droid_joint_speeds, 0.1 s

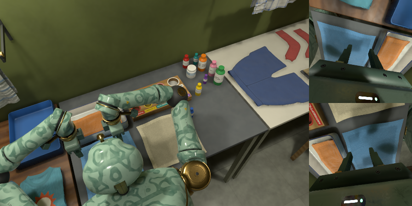R joints 131 22 -70 109 -122 139 133, 478 -61 125, 0 0 -100, -100 6 0, 51. L joints 131 30 -71 112 -122 140 120, 491 106 125, 1 0 -100, 100 -6 1, 50. Torso joints 56. Base. Camera -32 -17 967, 56 -24 -80, -44 -90 -4

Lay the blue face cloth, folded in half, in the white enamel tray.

[-0.27, 0.00, 0.19, 0.36, -0.15, 0.13, 0.23, 0.54, -0.20, -0.02, 0.13, 0.33, -0.01, -0.03, 0.34, 0.54, 0.005, 0.000, 0.000, 0.00]
